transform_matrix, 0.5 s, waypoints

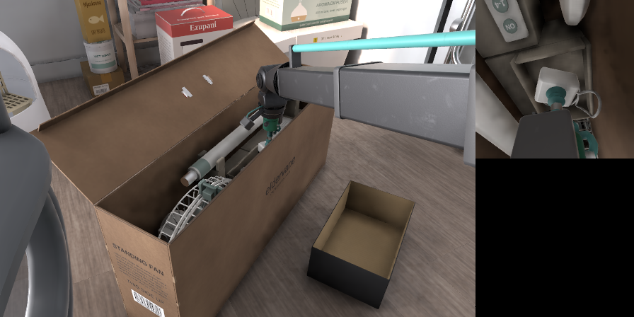R 756 519 274, 0 0 -100, -23 -97 0, 0. Camera -74 332 839, 77 26 -59, 32 -95 0
matrix: 0.974 -0.227 0.003 0.756 -0.227 -0.974 0.000 0.519 0.003 -0.001 -1.000 0.274; gripper: 0.000

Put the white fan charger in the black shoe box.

matrix: 0.797 -0.605 0.005 0.756 -0.605 -0.797 -0.001 0.519 0.004 -0.002 -1.000 0.442
